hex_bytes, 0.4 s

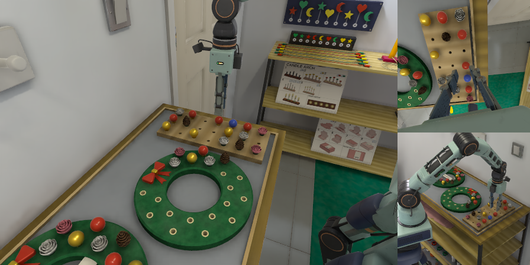R 71 370 646, 0 100 0, 25 0 97, 35. Base. Camera 471, 1 59 81, 100 -1 0

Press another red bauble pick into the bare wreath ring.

817852808805806893BEB800800800
